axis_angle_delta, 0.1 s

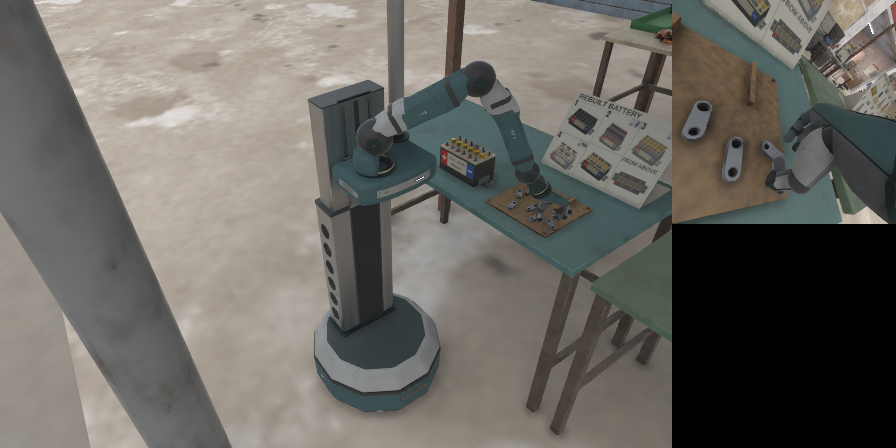R 403 477 869, 5 -3 -100, 53 85 0, 16, tips 17 25 107, 17 69 107, 6 44 74. Base. Camera 1183 -740 1919, -71 36 -61, 51 85 -9

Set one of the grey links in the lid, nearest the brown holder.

position: 0.0 0.0 -0.4; rotation: -0.66 -0.27 0.70 0.7; gripper: 1.6; index: 0.0 0.0 0.0; middle: 0.0 0.0 0.0
base: 0.0 0.0 0.0
